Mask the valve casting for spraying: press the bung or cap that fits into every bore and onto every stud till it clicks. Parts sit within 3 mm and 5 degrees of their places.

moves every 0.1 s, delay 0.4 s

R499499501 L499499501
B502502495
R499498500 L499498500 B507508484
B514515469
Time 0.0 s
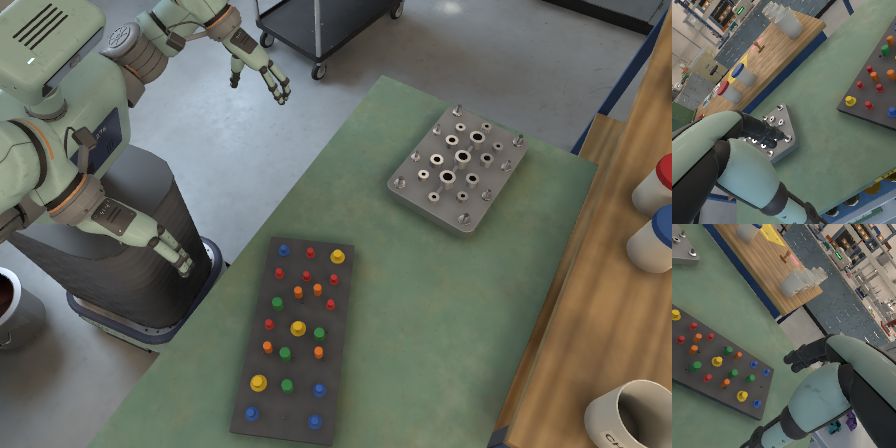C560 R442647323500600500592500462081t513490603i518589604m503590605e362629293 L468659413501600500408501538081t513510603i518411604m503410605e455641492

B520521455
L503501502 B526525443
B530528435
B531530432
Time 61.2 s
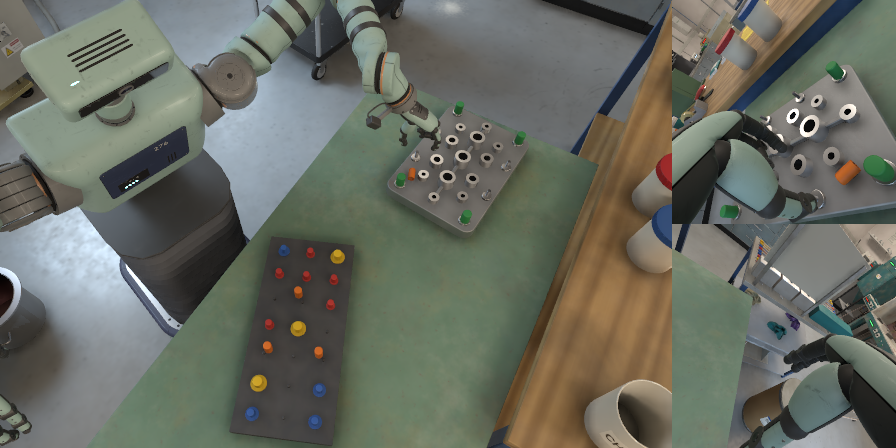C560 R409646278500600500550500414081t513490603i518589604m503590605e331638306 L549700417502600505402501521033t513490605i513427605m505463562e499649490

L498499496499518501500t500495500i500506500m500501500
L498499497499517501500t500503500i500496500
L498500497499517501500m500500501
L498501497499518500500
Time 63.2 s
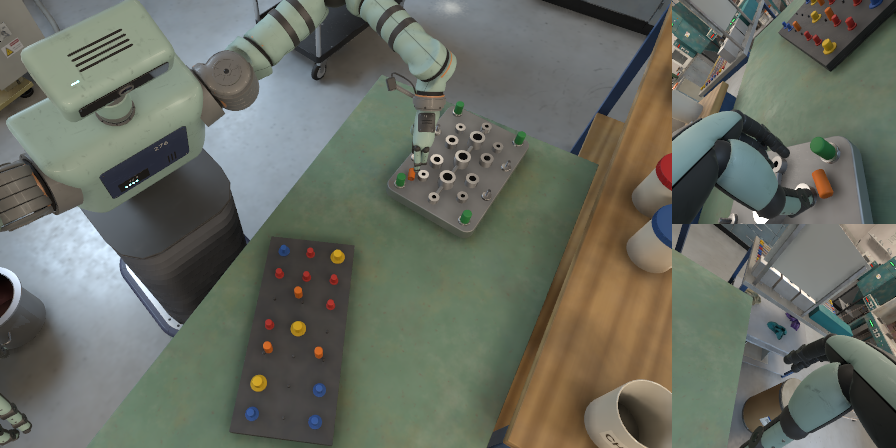C560 R409646279500600500550500414081t513490603i518589604m503590605e331638306 L548706411500600500506500600024t513486604i513435605m505463562e503654489

hold
hold
L498503501
L498508501
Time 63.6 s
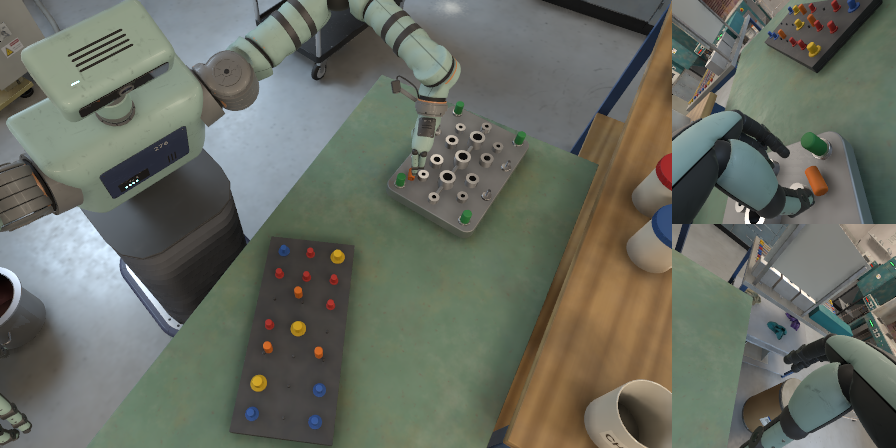C560 R409646279500600500550500414081t513490603i518589604m503590605e331638306 L548709411500600500513500599024t513486604i513435605m505463562e505655487

L499510501
L500511501
L499511501
L499509500t500497500i500502500
L499506500t500495500i500504500
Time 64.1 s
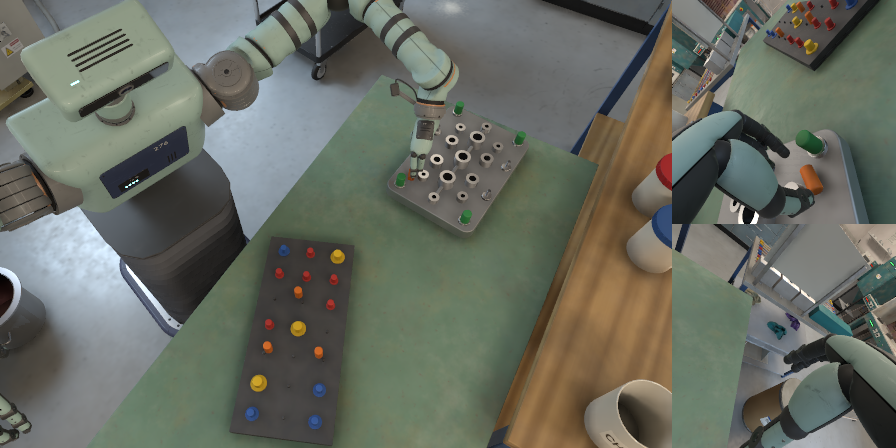C560 R409646279500600500550500414081t513490603i518589604m503590605e331638306 L548712411500600500513500599024t513486604i513435605m505463562e505655487

L499503501
L499501501t500496500i500504500
Lt500497500i500504500
Lt500497500i500504500
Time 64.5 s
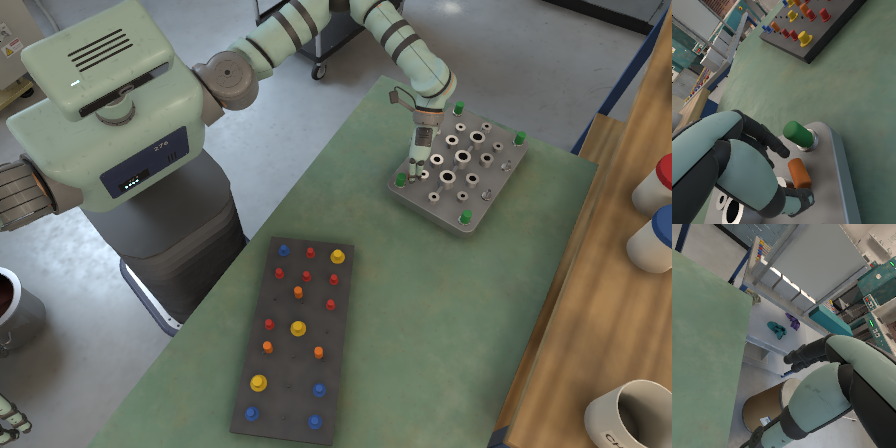C560 R409646279500600500550500414081t513490603i518589604m503590605e331638306 L548717411500600500513500599023t513485604i513436605m505463562e506656486

Lt500497500i500504500
Lt500497500i500504500
Lt500501500i499500500
Lt500497499i500503499
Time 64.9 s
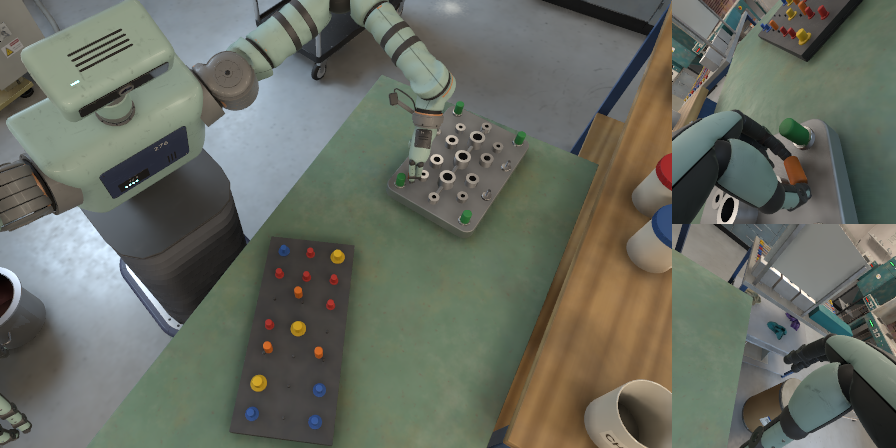C560 R409646279500600500550500414081t513490603i518589604m503590605e331638306 L548718411500600500513500599016t513480604i513441605m505463562e506656486

Lt501493498i501507498m500500498
L499497500t501490498i502510498m500500497
L499491500i501509498
L499482500i501509498m500500497
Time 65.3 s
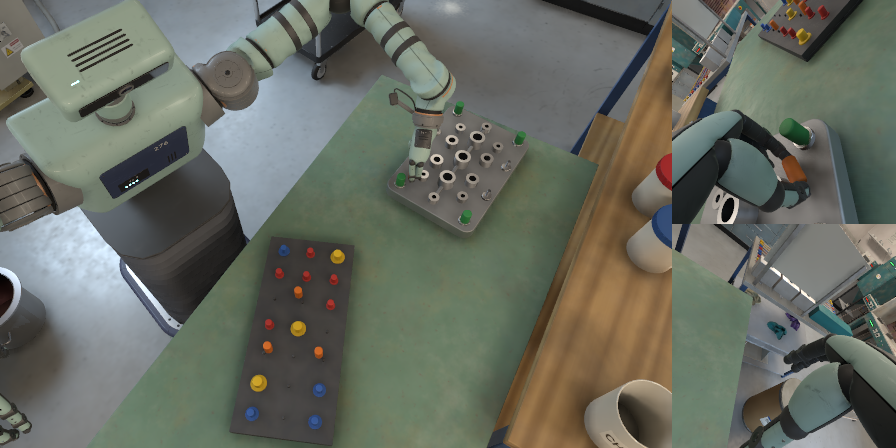C560 R409646279500600500550500414081t513490603i518589604m503590605e331638306 L548718411500600500513500599014t513479604i513442605m505463562e506656486

L499469500t501490498m500500497
L497460497i501510498
L492462485m500500497
L487470472
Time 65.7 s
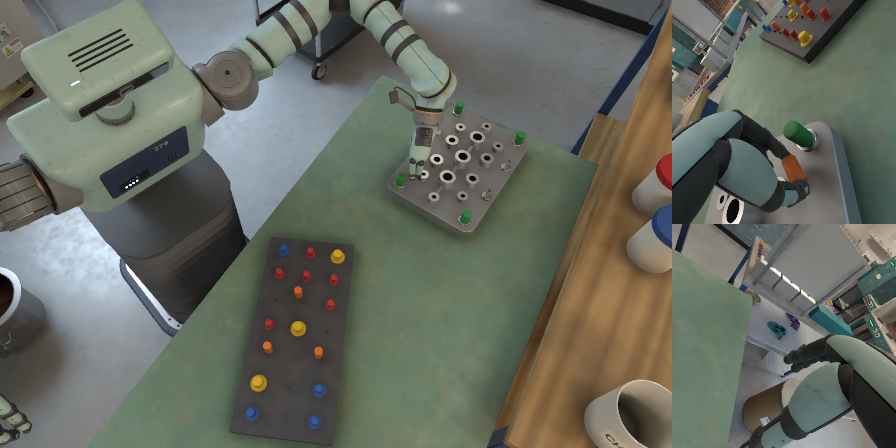C560 R409646279500600500550500414081t513490603i518589604m503590605e331638306 L548716411500600500513500599011t513478604i514444605m505463560e506656486

L483483461
L481494456500500501500m500500498
L480498454
L479499454e517503470
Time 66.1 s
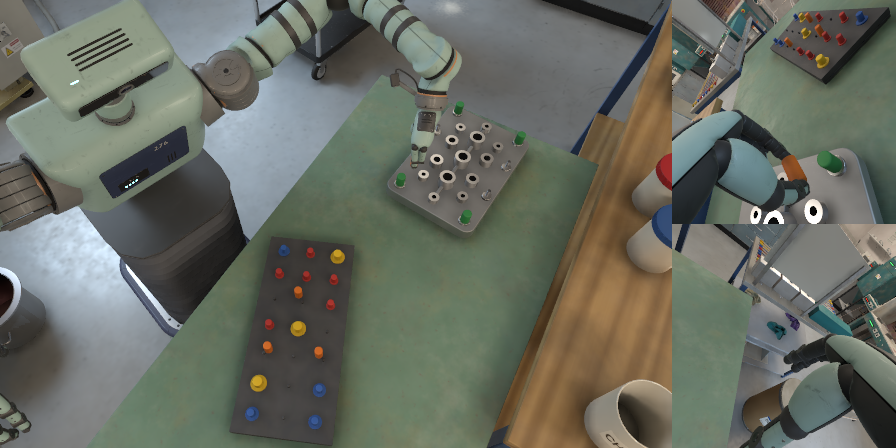C560 R409646279500600500550500414081t513490603i518589604m503590605e331638306 L546702408500600500513500599011t513477604i513444605m505463557e505654486

L479501455m500499499e516501467
L480505457e515505467
L485521469
L491536482
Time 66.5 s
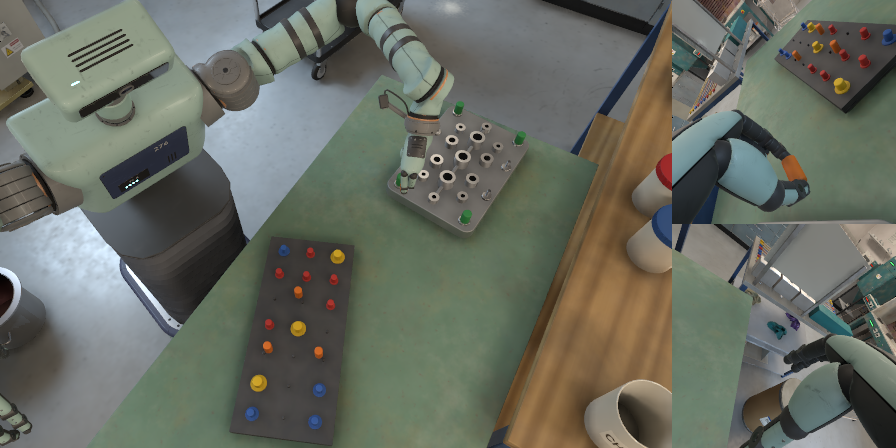C560 R409646278500600500550500414081t513490603i518589604m503590605e331638306 L538698386499600501513499599011t513478604i513445605m505463554e512657477

L496541493
L499538500
L499527502
L499517501
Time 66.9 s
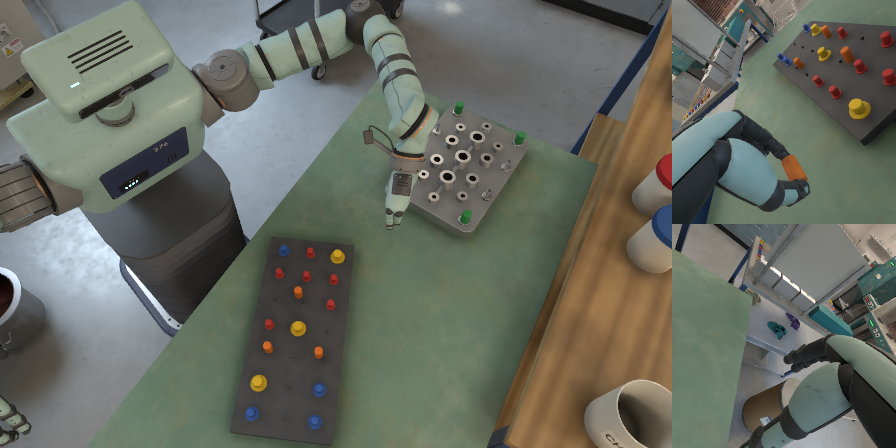C560 R409646278500600500550500414081t513490603i518589604m503590605e331638306 L531705370499600501513499599011t513478604i513445605m505462553e518659465

L499508501
hold
hold
hold
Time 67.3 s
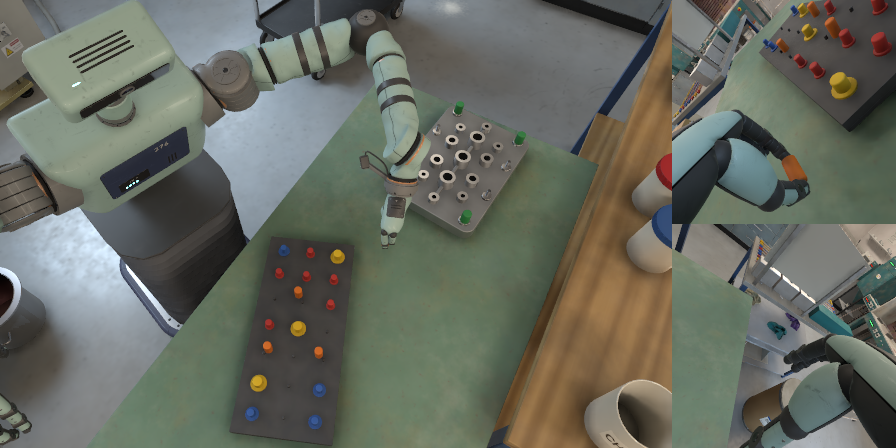C560 R409646279500600500550500414081t513490603i518589604m503590605e331638306 L530720369499600500513500599011t513478604i513445605m505462553e520664463

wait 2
L500501500
L500503500500500499500
L499504501
L499504501
L499504501
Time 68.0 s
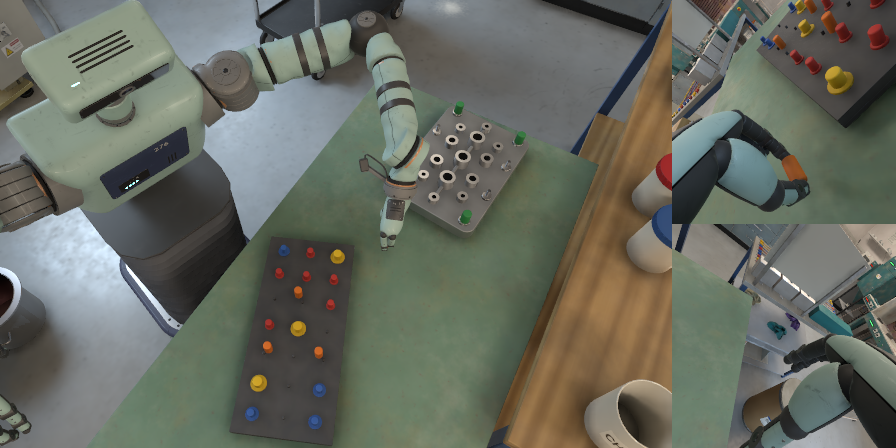C560 R409646278500600500550500414081t513490603i518589604m503590605e331638306 L530721369499600500513500599011t513478604i513445605m505462553e520665462

L499503501
L499503500
L499502500
L499501501
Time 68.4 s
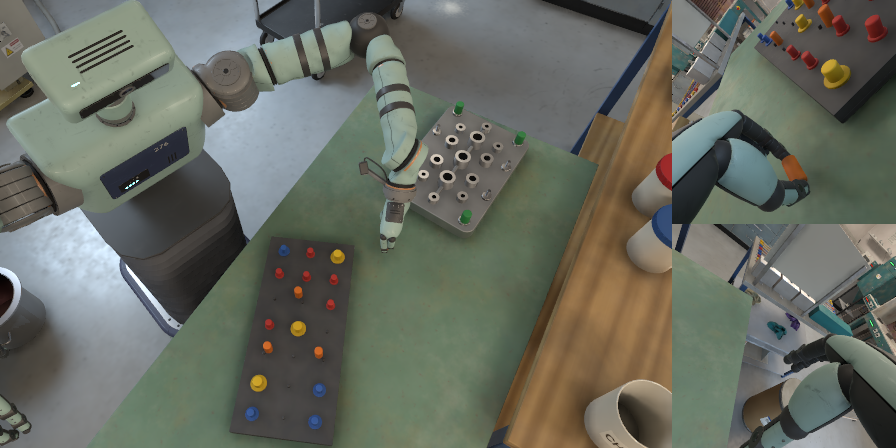C560 R409646278500600500550500414081t513490603i518589604m503590605e331638306 L531724369500600500513500599011t513478604i513445605m505462553e521665462

L499500501
L500500501
hold
hold
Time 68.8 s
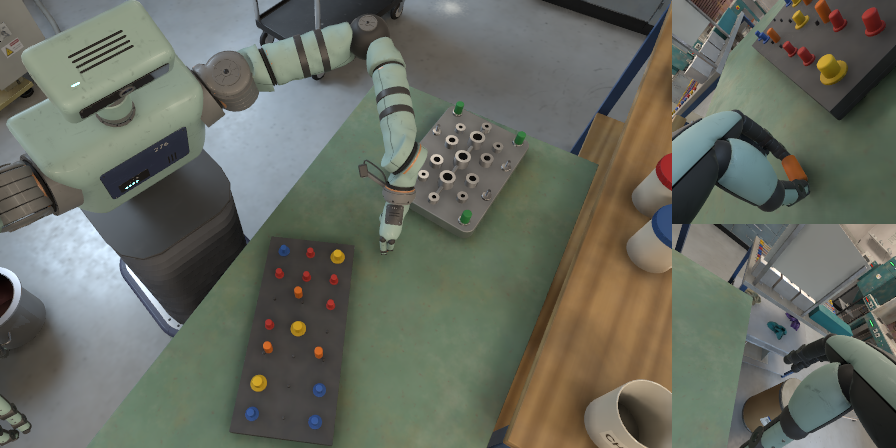C560 R409646278500600500550500414081t513490603i518589604m503590605e331638306 L530725369500600500513500599011t513478604i513445605m505462553e521666462

Lt500491498i501508498
Lt500496499i500504499
Lt500501500i500499500
hold
Lt500502500i500498500
Lt500502500i500498500
